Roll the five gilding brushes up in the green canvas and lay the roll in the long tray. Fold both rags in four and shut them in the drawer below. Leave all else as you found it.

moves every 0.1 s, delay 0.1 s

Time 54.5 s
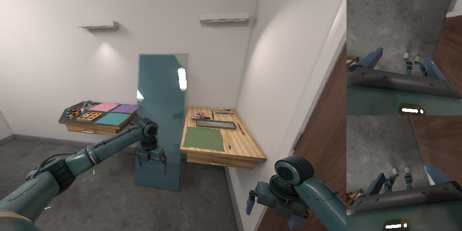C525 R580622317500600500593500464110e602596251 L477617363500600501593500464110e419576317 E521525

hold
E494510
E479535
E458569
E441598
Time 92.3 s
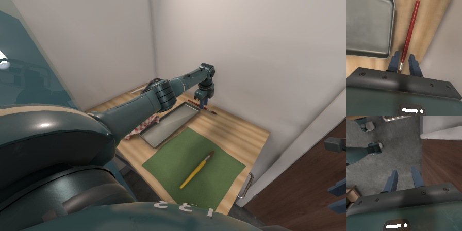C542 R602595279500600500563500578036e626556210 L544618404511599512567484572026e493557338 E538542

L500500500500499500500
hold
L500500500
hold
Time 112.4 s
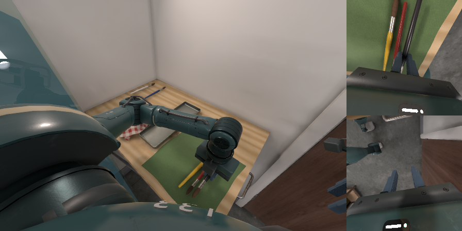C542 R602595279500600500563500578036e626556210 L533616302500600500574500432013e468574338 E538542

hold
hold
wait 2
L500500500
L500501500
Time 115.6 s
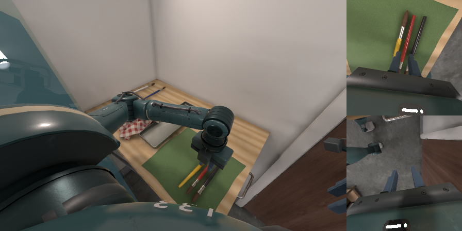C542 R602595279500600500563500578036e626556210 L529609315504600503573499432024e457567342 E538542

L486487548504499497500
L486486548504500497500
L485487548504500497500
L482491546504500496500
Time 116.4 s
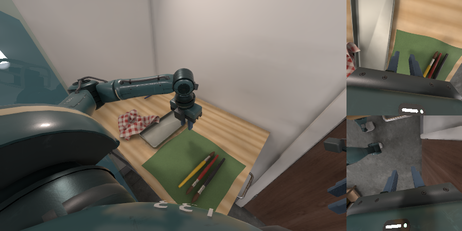C542 R602595279500600500563500578036e626556210 L515601352513598513573499432027e434557340 E538542

L475499544505499496500e475487491
L474499544505500496500
L474499545505500495500
L475500543504500495500
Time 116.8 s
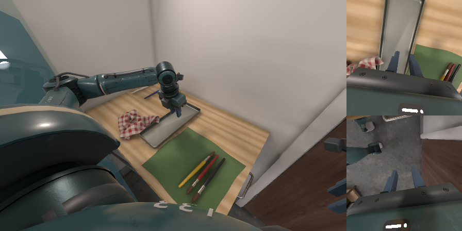C542 R602595279500600500563500578036e626556210 L502600373519596521574500432027e421552335 E538542

L475499544504499496503
L475498544505499496500
L474499545505499496500
L474499545505500496500
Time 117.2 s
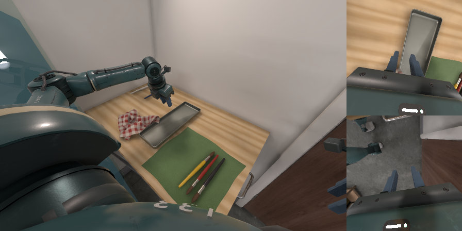C542 R602595279500600500563500578036e626556210 L492600391525593527574499433030e417550333 E538542

L475499545505500496500
L476501544505499496500
L477504543504499496500
L478510544504499496500
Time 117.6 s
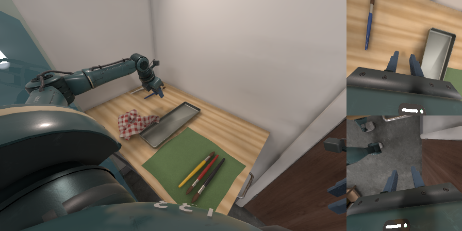C542 R602595279500600500563500578036e626556210 L481600410531589533574499433030e418551334 E538542

L479515544505499497500
L479517544505499497500
L480516543504499497500e530508513
L485512535504499498500
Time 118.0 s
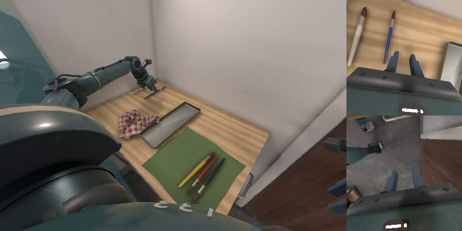C542 R602595279500600500563500578036e626556210 L472606428535586538575499434030e428556338 E538542

L489509525503499499500
L495505513
hold
hold
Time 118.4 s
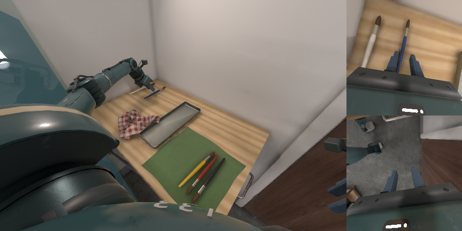C542 R602595279500600500563500578036e626556210 L468609437536584541576499435030e436556341 E538542

hold
L501508502
L502516504501500500497
L503520505
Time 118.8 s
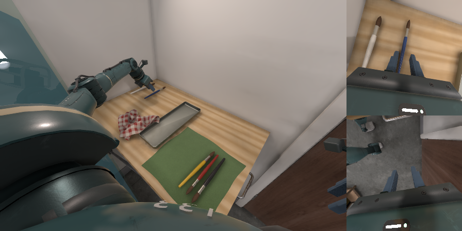C542 R602595279500600500563500578036e626556210 L468611438536584541576500435030e438558342 E538542

L502518505
L502511503
L501504501
hold
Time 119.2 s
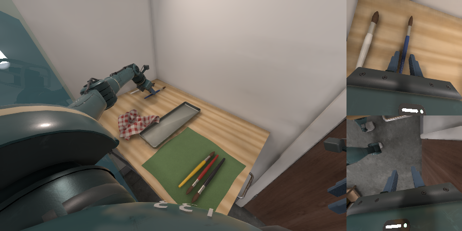C542 R602595279500600500563500578036e626556210 L469617439536584541576500434027e444559342 E538542

hold
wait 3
L500502500
L500503500
L500504500
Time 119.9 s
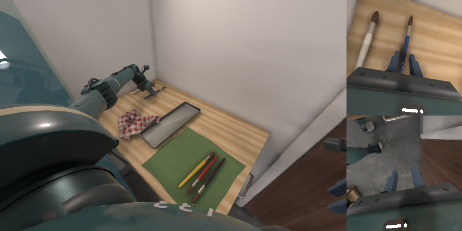C542 R602595279500600500563500578036e626556210 L469618439536584541576500435027e444559343 E538542

L500504500
L501503500
L501503500
L500503500
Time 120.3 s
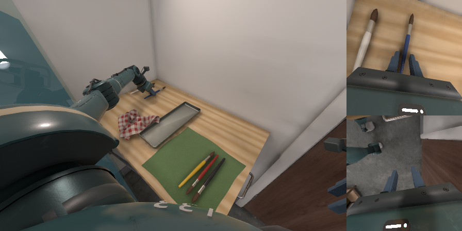C542 R602595279500600500563500578036e626556210 L469619439536584541576500435027e445560343 E538542

L500500500
hold
hold
hold
